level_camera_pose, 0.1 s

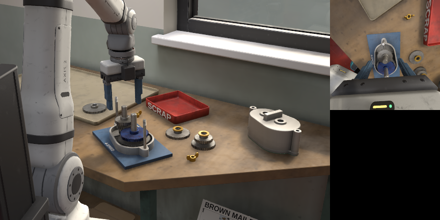R -112 454 1088, 0 100 0, 87 0 50, 76. Camera 573, 0 40 92, 100 0 0
R472614522500600500587500550076

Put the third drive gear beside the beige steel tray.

R472616522500600500587500550064
